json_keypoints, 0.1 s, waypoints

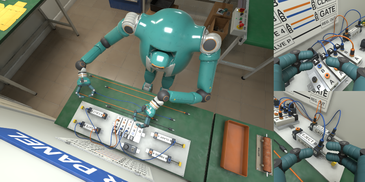R 505 -408 123, 78 49 -38, 60 -75 27, 22, tips 0 -20 129, 12 20 130, -12 19 130. L 552 -12 167, 82 -44 -36, -54 -79 -28, 22, tips 0 20 130, 12 -19 131, -12 -19 131. Base. Camera 651 75 955, -35 -19 -92, -36 93 -5
{"right": {"points": [411.1, -466.4, 169.6, 492.6, -392.0, 117.7, 518.0, -424.0, 129.1], "thumb": [0.0, -20.1, 129.5], "index": [11.5, 19.6, 130.2], "middle": [-11.5, 19.2, 130.4]}, "left": {"points": [452.9, 40.0, 210.4, 540.5, -28.9, 161.2, 563.3, 4.5, 173.0], "thumb": [0.0, 20.2, 129.7], "index": [11.5, -19.1, 130.9], "middle": [-11.5, -19.0, 130.9]}, "base": [0.0, 0.0, 0.000]}

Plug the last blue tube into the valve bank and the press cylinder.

{"right": {"points": [409.3, -472.0, 187.9, 479.1, -398.4, 120.4, 508.2, -427.0, 132.7], "thumb": [0.0, -20.3, 129.1], "index": [11.5, 20.2, 129.8], "middle": [-11.5, 19.3, 130.7]}, "left": {"points": [445.3, 70.1, 226.5, 524.1, 3.5, 161.6, 550.2, 34.7, 175.5], "thumb": [0.0, 20.7, 129.7], "index": [11.5, -19.6, 131.2], "middle": [-11.5, -18.8, 130.9]}, "base": [0.2, 0.1, 0.000]}
